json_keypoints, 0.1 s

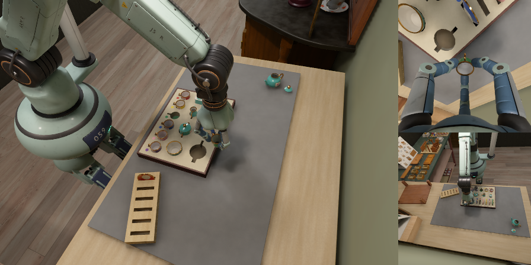R 519 27 118, 0 0 -100, 95 30 0, 30, tips 0 -21 147, 20 12 146, -21 12 146. Base. Camera 660 -344 682, -28 53 -80, 93 36 -8
{"arm": {"points": [519.2, 26.0, 237.7, 495.6, 19.0, 117.6, 543.3, 34.0, 117.8], "thumb": [0.0, -21.4, 146.5], "index": [19.8, 11.9, 146.2], "middle": [-21.1, 12.4, 145.9]}, "base": [0.0, 0.0, 0.000]}

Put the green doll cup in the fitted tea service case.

{"arm": {"points": [469.2, 52.6, 240.7, 452.3, 45.0, 120.8, 483.5, 61.9, 120.6], "thumb": [0.0, -11.3, 142.2], "index": [7.4, 4.0, 140.1], "middle": [-9.8, 5.9, 140.8]}, "base": [0.1, 0.0, 0.000]}
